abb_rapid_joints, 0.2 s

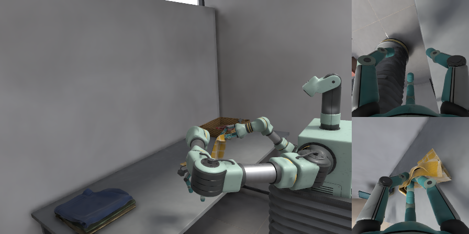R joints 34 35 -8 119 -164 83 -12, 624 -259 983, 90 30 -32, -31 -10 -95, 0, tips 0 -11 148, 4 4 148, -6 3 148. L joints 105 59 -94 116 -118 116 28, 427 301 937, 0 0 -100, 98 18 0, 76, tips 0 46 147, 40 -23 147, -41 -23 147. Torso joints 270. Base. Camera -118 1079 1492, 62 -75 -24, -78 -62 -8
T_ROB_R: MoveAbsJ [34.5,34.9,-8.5,119.0,-164.3,82.5,-11.6], vmax, fine, tool0;
T_ROB_R: g_MoveTo 0.0;
T_ROB_R: Set_thumb [0.0,-10.9,147.7];
T_ROB_R: Set_index [4.3,4.0,148.2];
T_ROB_R: Set_middle [-5.6,3.4,148.1];
T_ROB_L: MoveAbsJ [105.0,59.4,-94.3,115.8,-118.0,115.6,28.1], vmax, fine, tool0;
T_ROB_L: g_MoveTo 76.5;
T_ROB_L: Set_thumb [0.0,46.0,146.7];
T_ROB_L: Set_index [40.1,-22.7,146.9];
T_ROB_L: Set_middle [-40.6,-22.9,147.1];
Set_torso [269.8];
Set_base [0.0,0.0,0.0];

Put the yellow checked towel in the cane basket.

T_ROB_R: MoveAbsJ [47.2,39.6,-16.1,116.1,-163.4,92.3,-8.6], vmax, fine, tool0;
T_ROB_R: g_MoveTo 54.9;
T_ROB_R: Set_thumb [0.0,25.6,120.2];
T_ROB_R: Set_index [-36.1,-20.3,101.7];
T_ROB_R: Set_middle [34.0,-20.4,102.7];
T_ROB_L: Set_thumb [0.0,46.1,146.8];
T_ROB_L: Set_index [40.2,-22.7,146.9];
T_ROB_L: Set_middle [-40.3,-22.9,147.1];
